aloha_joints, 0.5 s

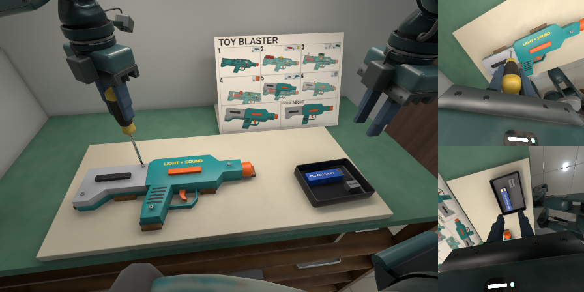R joints 96 88 -70 120 -76 112 -43, 317 -394 221, 0 0 -100, -98 20 0, 30. L joints 110 16 -95 76 109 -95 12, 499 42 229, 0 -1 -100, -75 -66 1, 29. Torso joints 346. Base. Head -19 43. Camera 108 -27 459, 69 -24 -68, -33 -95 0
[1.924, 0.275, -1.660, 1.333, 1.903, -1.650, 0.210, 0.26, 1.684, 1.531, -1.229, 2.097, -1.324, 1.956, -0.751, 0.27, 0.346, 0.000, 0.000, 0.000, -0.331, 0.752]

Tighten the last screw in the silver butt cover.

[2.009, 0.256, -1.786, 1.331, 2.004, -1.575, 1.361, 0.00, 1.685, 1.531, -1.228, 2.096, -1.323, 1.958, -0.751, 0.27, 0.346, 0.000, 0.000, 0.000, -0.331, 0.752]
